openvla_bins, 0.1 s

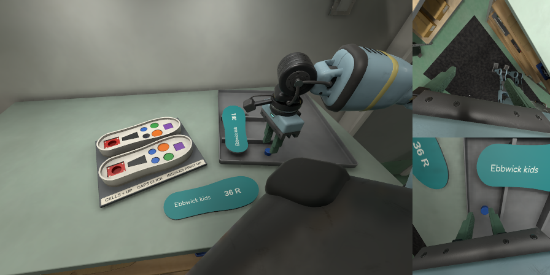R 187 19 510, 0 73 68, -22 -67 71, 33. L -514 230 -93, 0 72 69, 75 -46 48, 110. Base. Head -41 44. Camera 422, 0 -72 -69

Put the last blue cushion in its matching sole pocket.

130 128 130 128 128 128 76 128 128 128 128 128 128 255 128 128 128 128 128
